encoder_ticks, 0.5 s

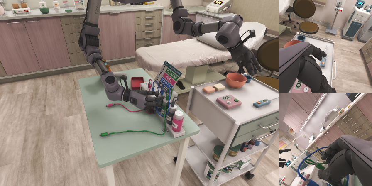R joints -6 20 80 123 -41 -25, 462 -194 147, 28 95 -11, 96 -28 3, 26, tips 15 26 124, 22 67 126, 5 68 125, -11 40 66, -27 37 59. L joints 34 -11 74 137 79 -60, 695 177 263, 70 -7 -71, 15 -96 25, 96, tips 15 12 123, 26 -105 124, 5 -106 125, -16 -106 122, -40 -102 103. Torso joints 584. Base. Camera 947 -662 623, -67 49 -57, 59 81 0
1976,2271,2957,3445,1581,1768,26,15,26,124,22,67,126,5,68,125,-11,40,66,-27,37,59,2433,1928,2890,3609,2943,1363,96,15,12,123,26,-105,124,5,-106,125,-16,-106,122,-40,-102,103,584,0,0,2048

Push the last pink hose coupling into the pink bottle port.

1748,2399,3265,3013,1743,2057,25,15,26,124,22,67,126,5,67,125,-12,40,66,-27,38,59,2433,1928,2890,3608,2943,1363,96,15,12,123,26,-105,124,5,-106,125,-16,-106,122,-40,-102,103,584,0,0,2048
